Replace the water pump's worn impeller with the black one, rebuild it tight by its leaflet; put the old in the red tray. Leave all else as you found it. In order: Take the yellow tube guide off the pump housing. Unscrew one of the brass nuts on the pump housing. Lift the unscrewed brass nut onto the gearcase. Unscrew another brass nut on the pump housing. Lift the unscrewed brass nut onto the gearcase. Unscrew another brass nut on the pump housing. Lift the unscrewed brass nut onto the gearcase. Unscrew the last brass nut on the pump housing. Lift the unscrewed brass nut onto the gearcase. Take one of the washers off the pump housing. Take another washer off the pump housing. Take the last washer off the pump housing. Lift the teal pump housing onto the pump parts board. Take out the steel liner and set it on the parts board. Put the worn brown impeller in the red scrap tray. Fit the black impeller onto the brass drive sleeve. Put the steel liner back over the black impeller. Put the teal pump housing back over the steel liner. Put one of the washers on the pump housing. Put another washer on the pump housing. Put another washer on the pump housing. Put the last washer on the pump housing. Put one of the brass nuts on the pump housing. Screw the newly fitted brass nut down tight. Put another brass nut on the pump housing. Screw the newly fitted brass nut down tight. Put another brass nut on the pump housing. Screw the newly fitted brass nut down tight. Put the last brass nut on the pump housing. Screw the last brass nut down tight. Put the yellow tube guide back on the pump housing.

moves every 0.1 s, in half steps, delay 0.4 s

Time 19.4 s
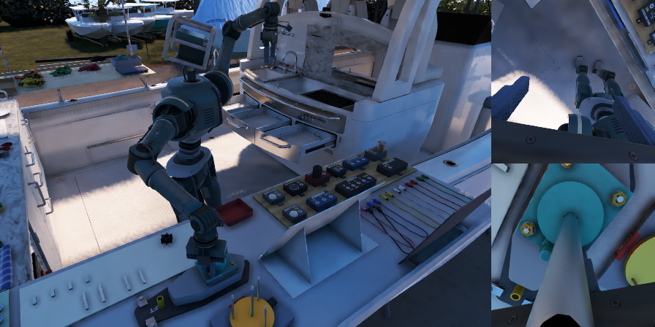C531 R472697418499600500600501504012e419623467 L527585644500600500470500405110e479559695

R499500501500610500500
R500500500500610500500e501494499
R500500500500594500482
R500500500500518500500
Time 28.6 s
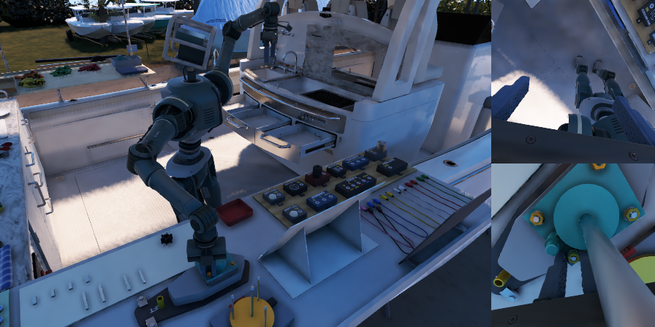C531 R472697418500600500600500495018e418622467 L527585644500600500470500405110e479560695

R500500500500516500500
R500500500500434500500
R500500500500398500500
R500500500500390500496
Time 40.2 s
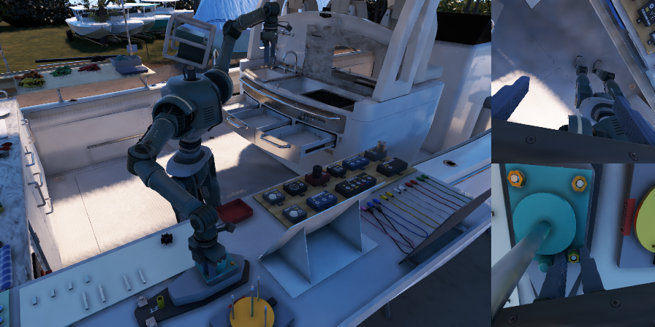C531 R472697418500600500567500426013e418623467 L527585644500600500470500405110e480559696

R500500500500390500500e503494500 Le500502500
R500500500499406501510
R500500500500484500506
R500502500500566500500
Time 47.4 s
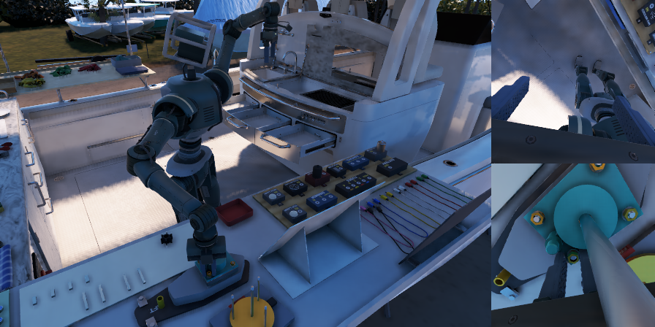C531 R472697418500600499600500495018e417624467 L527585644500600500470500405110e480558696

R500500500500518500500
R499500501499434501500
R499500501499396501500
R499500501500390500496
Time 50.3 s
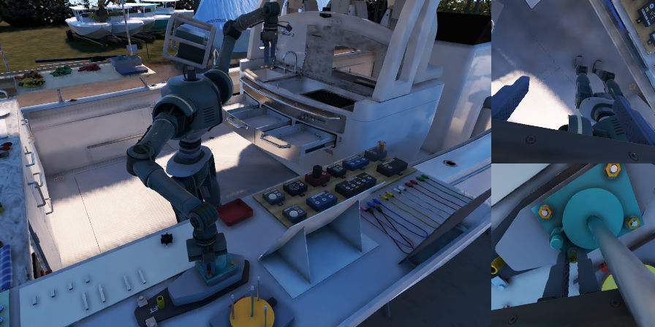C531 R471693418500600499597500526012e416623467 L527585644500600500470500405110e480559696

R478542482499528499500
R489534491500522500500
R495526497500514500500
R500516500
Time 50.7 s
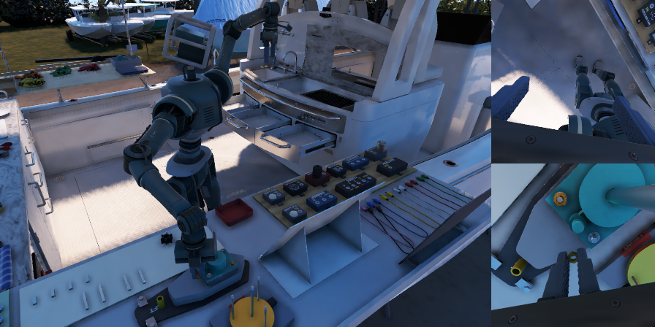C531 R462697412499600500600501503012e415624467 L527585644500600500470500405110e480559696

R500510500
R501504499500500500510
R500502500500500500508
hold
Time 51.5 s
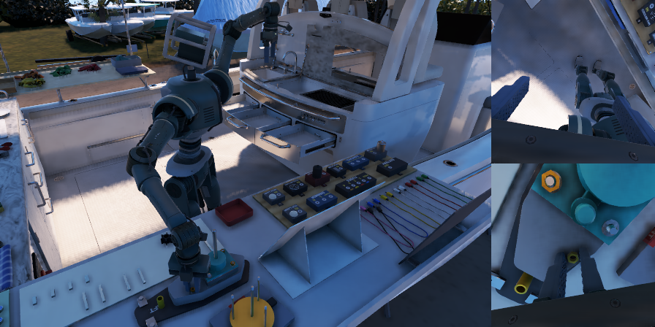C531 R460705410500600500599500489020e417626467 L527585644500600500470500405110e480559696

R499478501500506500500
R491470508500518500500
R482466516500532500500
R479468527500538500500
R479472537500538500500
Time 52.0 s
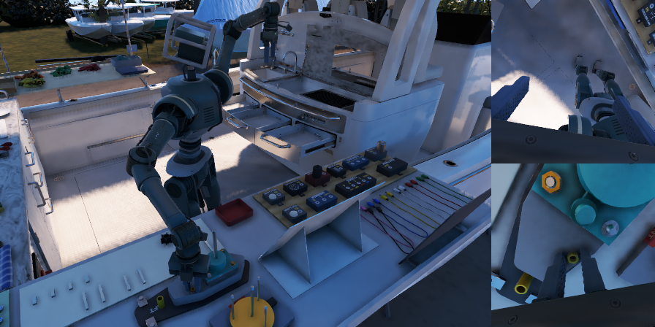C531 R460704410500600500599500488020e416625467 L527585644500600500470500405110e480559696

R486472542500536500500
R493472544501536501500
R505476544501538501500e468498510
R516480545500538500500e477500507
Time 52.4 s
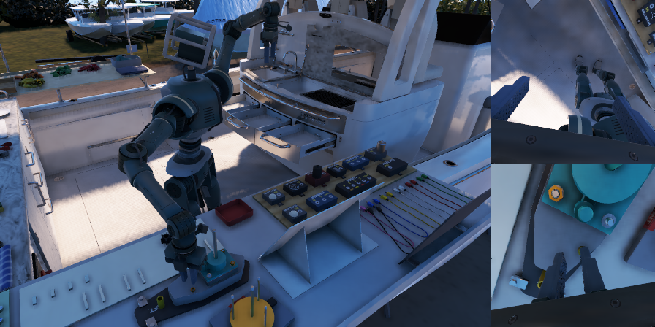C531 R456697415500600500594500465020e406621469 L527585644500600500470500405110e480559696

R525488540500538500500e491500502
R532496530501538499500e504500496
R529506520501538499500e513504494
R522508513500536500500
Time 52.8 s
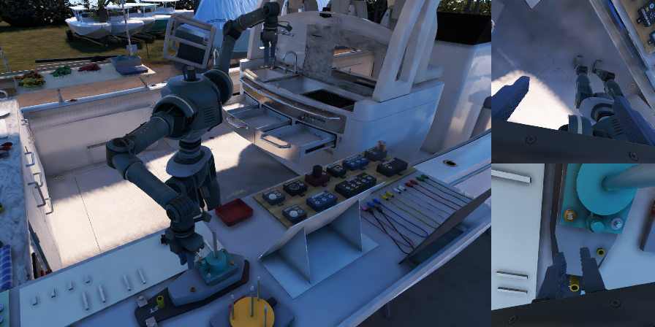C531 R456691425499600499580500440020e399620472 L527585644500600500470500405110e480559696

R512506505500522500500
hold
R500500500
hold
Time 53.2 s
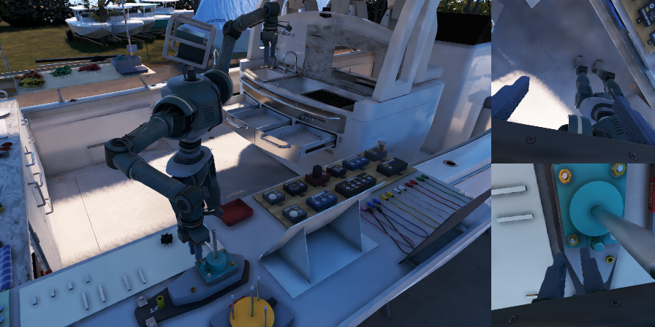C531 R462691431499600499559500419020e400620471 L527585644500600500470500405110e480559696

R500502500500502500500
R500512500500516500500
R500524500500530500500
R503530500500538500500
R503528500500540500500
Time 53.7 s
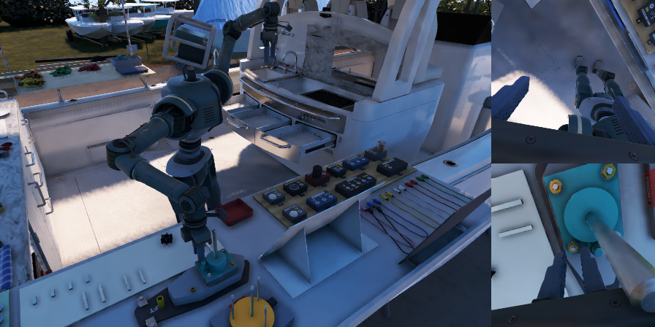C531 R463691431499600499554500416020e401621471 L527585644500600500470500405110e480559696

R500518500500544500500
R500506500500546500500
R500500500500530500500
hold
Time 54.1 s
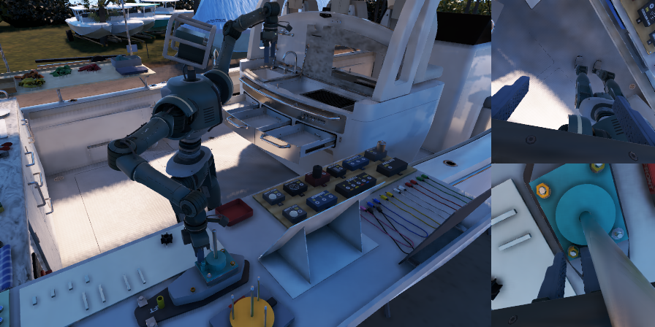C531 R463696431499600500533500405020e403621470 L527585644500600500470500405110e480559696

hold
R497502497500500500480
hold
hold
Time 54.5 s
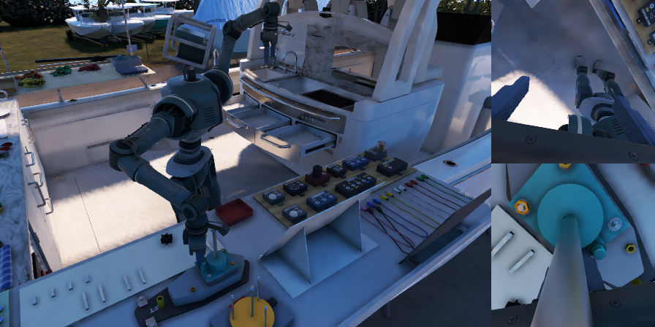C531 R463698431499600500507500400020e403621470 L527585645500600500470500405110e480559696

R500500500
hold
hold
R500500500500470500500
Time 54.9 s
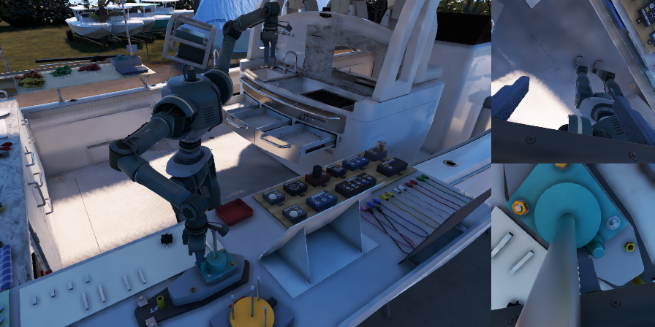C531 R463698431499600500507500400012e403621470 L527585644500600500470500405110e480559696

R500500500500442500500
R500500500500432500500
R500500500500442500510
R500500500500496500506
R500500500500552500500
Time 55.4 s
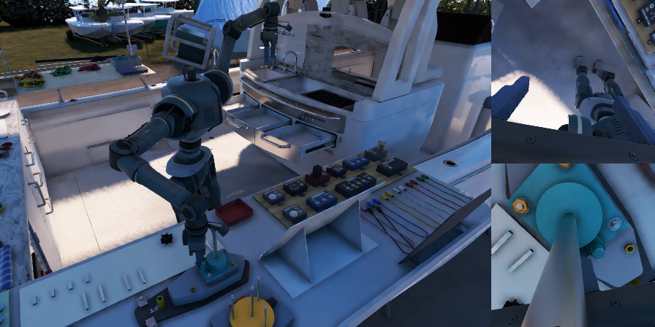C531 R463698431499600500522500402012e403621470 L527585644500600500470500405110e480559696

R500500500500578500500
R500500500500584500500
R500500500500584500500
R500500500500584500500
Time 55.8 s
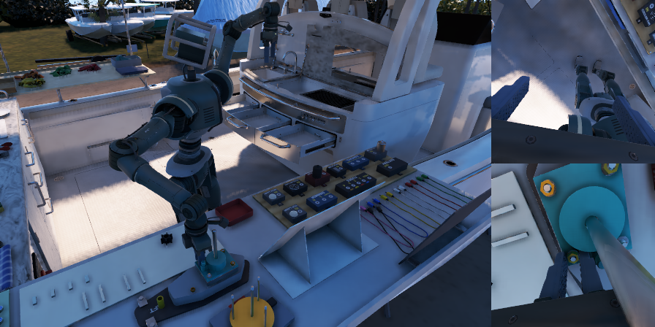C531 R463698431499600500539500408018e403621470 L527585644500600500470500405110e480559696

R500500500500584500500
R500500500500568500482
R500500500500500500500
R500500500500428500500
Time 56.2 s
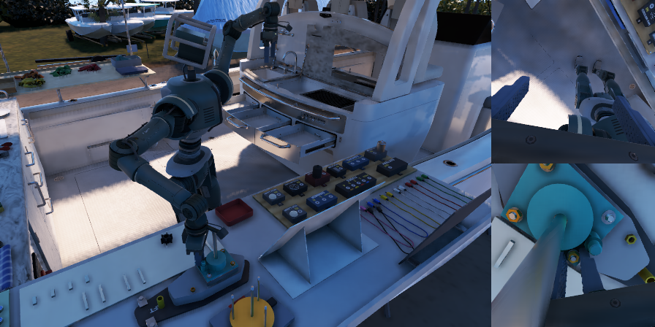C531 R463698431499600500477500403018e403621470 L527585644500600500470500405110e480559696

R501500501500396500500
R501500501500390500500
R501500501500390500500
R501500501500406500510
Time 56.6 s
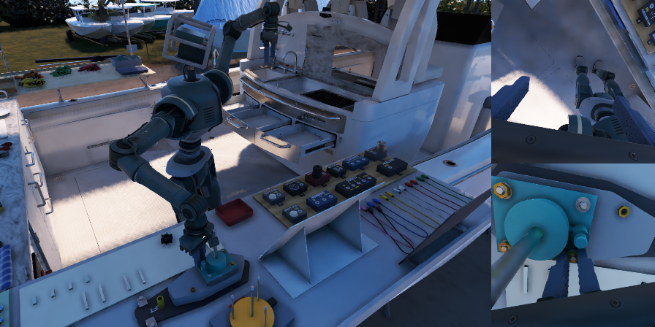C531 R463698431499600500458499409012e403620470 L527585644500600500470500405110e480559696

R501500501500484500506
R500500500500566500500
R499500499500602500500e499508501 Le500498500
R499500499500610500500
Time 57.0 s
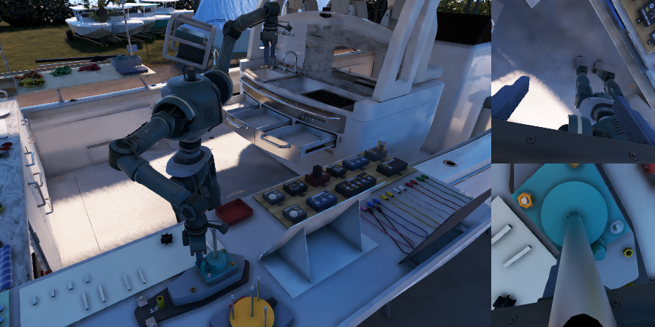C531 R463698431499600500537500407014e403620470 L527585644500600500470500405110e480559696

R501500499500618500500
R500502500500598500482
R500500500500516500500
R500500503500434500500
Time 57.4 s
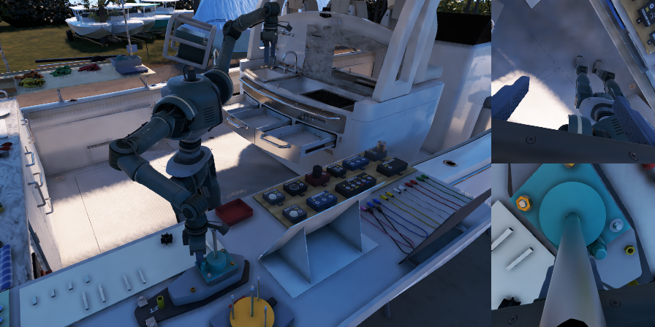C531 R463697431499600500495500400018e403621470 L527585644500600500470500405110e480559696

R500500503500396500500
R499500501500390500500
R500500500500390500500
R500500500501406501510
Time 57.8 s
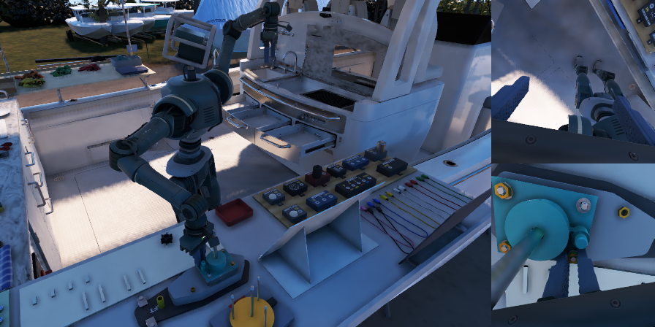C531 R463698431499600500458499409012e403621470 L527585644500600500470500405110e480559696

R500500500500482500506
R500500500500566500500
R500500500500604500500
R500500500500610500500
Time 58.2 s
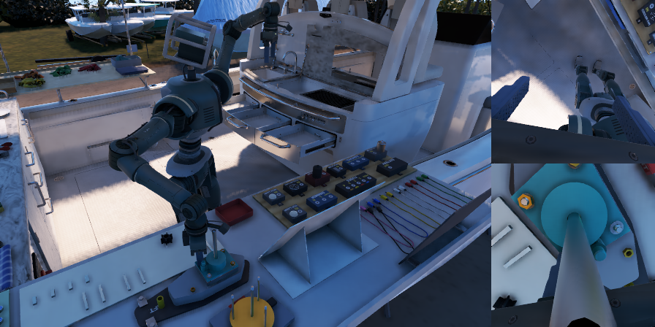C531 R463698431500600500537500407012e403621470 L527585644500600500470500405110e480559696

R500500500500608500500
R500500500500594500491
R500500500500518500500
R501500501500434500500
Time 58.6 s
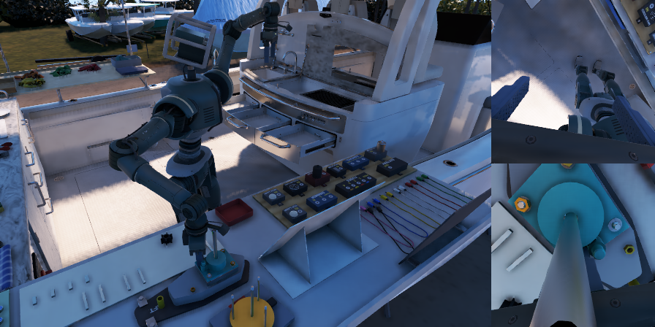C531 R463698431499600500491500400018e403621470 L527585644500600500470500405110e480559696

R501500501500396500500
R500500500500390500496
R500500500500390500500
R500500500500406500510e497506500
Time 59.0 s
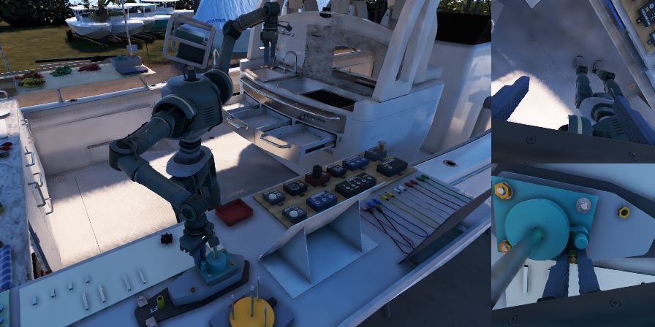C531 R463698431499600500458499409012e403620470 L527585644500600500470500405110e480559696

R500500500500484500506
R500500500500566500500
R500500500500602500500
R500500500500610500500
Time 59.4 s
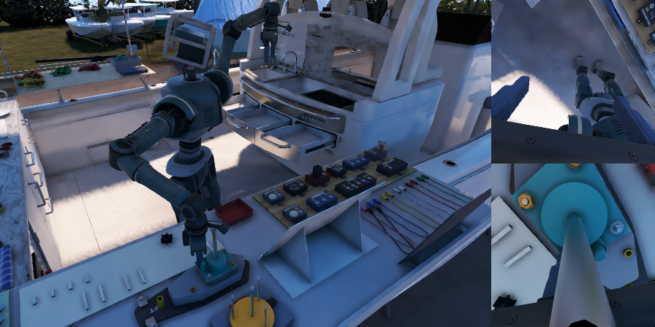C531 R463698431499600500537500407012e403621470 L527585644500600500470500405110e480559696

R500500500500610500500
R500500500500594500491
R500500500500518500500
R500500503500434500500
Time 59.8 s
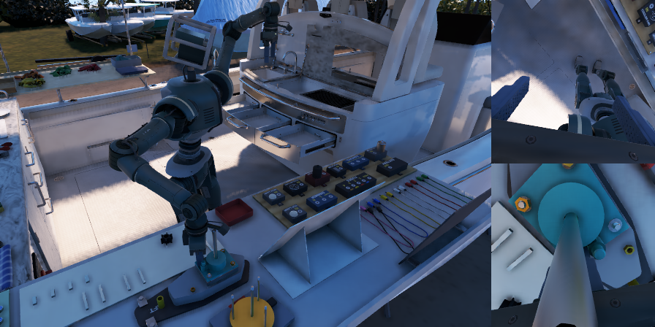C531 R463698431499600500492500400018e403621470 L527585644500600500470500405110e480559696

R500500503500396500500
R500500500500390500496
R500500500501390501500
R500500500501406501510
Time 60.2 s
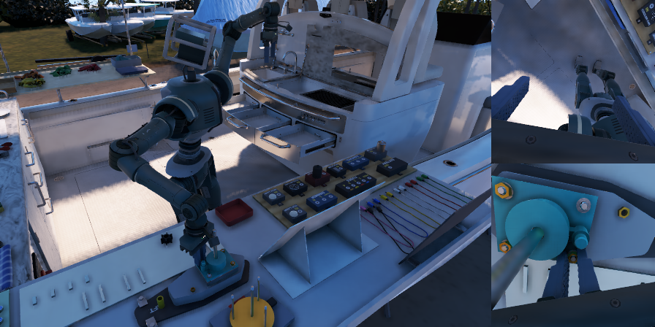C531 R463698431499600500458499409012e403621470 L527585644500600500470500405110e480559696

R500500500500484500506
R500500500500566500500
R500500500500602500500
R500500500500610500500
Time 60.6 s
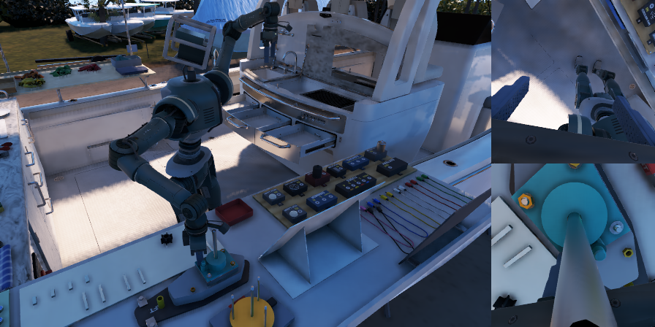C531 R463698431499600500537500407013e403621470 L527585644500600500470500405110e479559696

R500500500499610499500
R500500500499594499491
R500500500500516500500e497506500 Le500498500
R501500501500434500500
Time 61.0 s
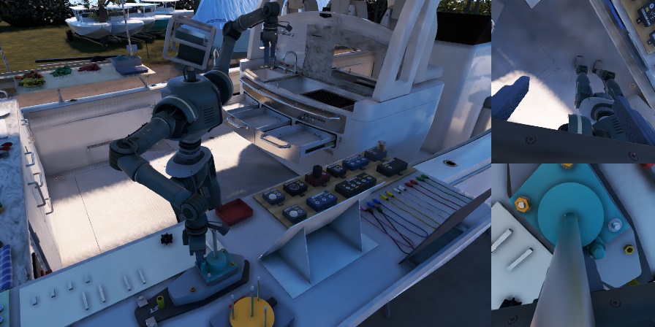C531 R463698431499600500491500400018e403620470 L527585644500600500470500405110e480559696

R501500501500396500500
R500500500501390501496
R500500500501390501500
R500500500500406500510
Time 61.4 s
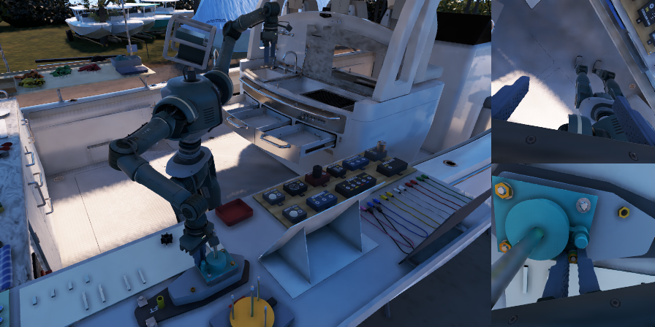C531 R463698431499600499457499410012e402621470 L527585644500600500470500405110e479559696

R500500500500482500506
R500500500500566500500
R500500500500604500500
R500500500500610500500
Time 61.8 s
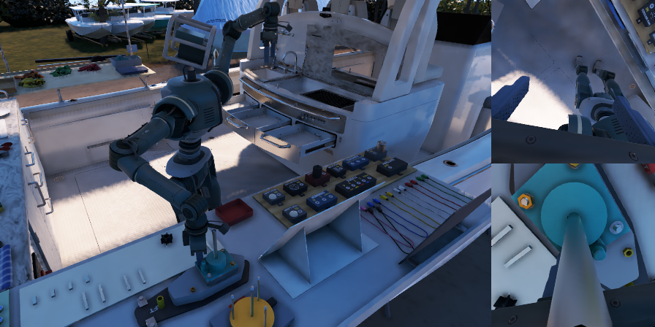C531 R463698431499600500537500407012e403621470 L527585644500600500470500405110e479559696

R500500500500610500500
R500500500500594500491
R500500500500516500500
R501500501500434500500
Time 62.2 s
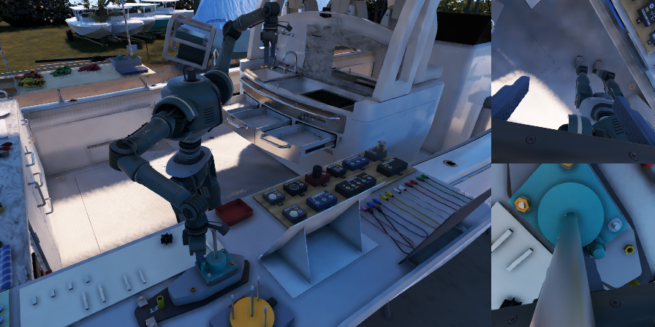C531 R463698431499600500491500400018e403621470 L527585644500600500470500405110e479559696

R501500501500396500500
R501500501500390500496
R500500500500390500500
R500500500500398500500
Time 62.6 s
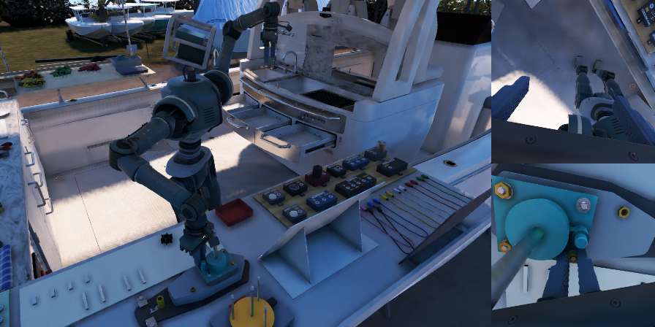C531 R463698431499600500458500409012e403620470 L527585644500600500470500405110e479559696

R500500500500438500500
R500500500500478500500
hold
hold
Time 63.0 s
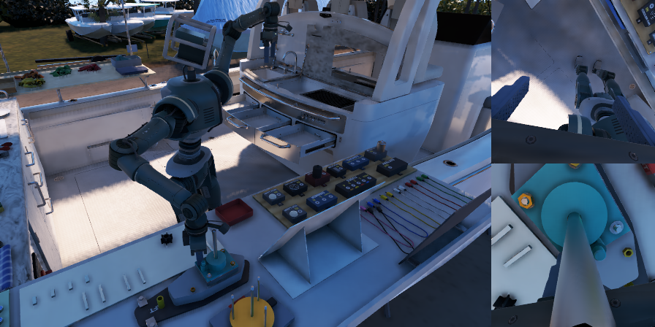C531 R463697431499600500538500408012e403620470 L527585644500600500470500405110e479559696

R500500500500548500510
R500500500500594500506
R500500500500608500500
R500500500500610500500
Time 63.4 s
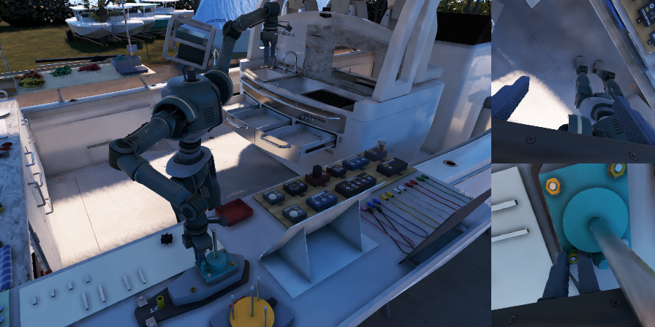C531 R463697431499600500555500416012e403620470 L527585644500600500470500405110e479559696

R500500500500610500500
R500500500499594499491
R500500500499516499500
R501500501500434500500
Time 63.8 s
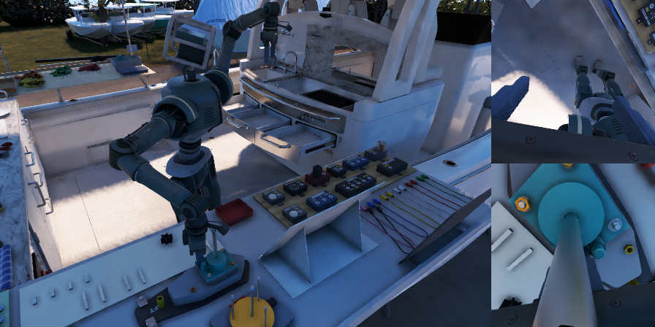C531 R463697431499600500492500400018e403620470 L527585644500600500470500405110e479559696

R501500501501398501500
R501500501501390501496
R500500500500390500500
R500500500500406500510
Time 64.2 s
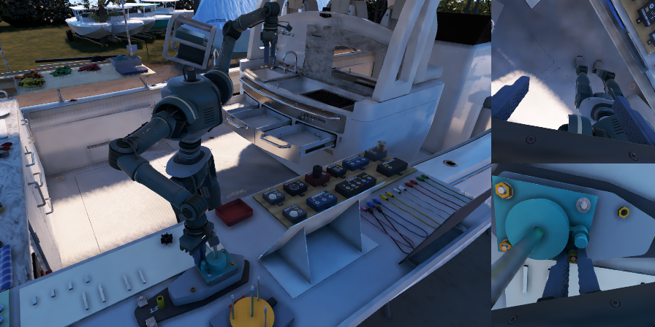C531 R463697431499600499458499409012e403620470 L527585644500600500470500405110e479559696

R500500500500484500506
R500500500501566499500
R500500500501602499500
R500500500500610500500
